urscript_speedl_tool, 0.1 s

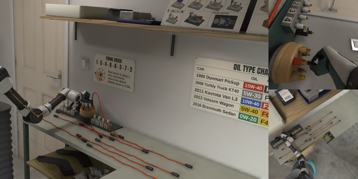R -283 670 2151, 75 48 45, -42 -18 89, 0, tips 13 37 123, 16 60 125, 6 45 63, -10 43 55, -22 42 51. Base. Camera 1595, 2 25 97, 100 -6 0

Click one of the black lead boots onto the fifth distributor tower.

speedl(in_tool([0.002, 0.003, 0.007, 0.00, 0.00, 0.00]), a=5)
rq_move(255)
set_thumb([0.000, 0.000, 0.000])
set_index([0.000, 0.000, 0.000])
set_middle([0.000, 0.000, 0.000])
set_ring([0.000, 0.000, 0.000])
set_little([0.000, 0.000, 0.000])
set_base([0.000, 0.000, 0.00])
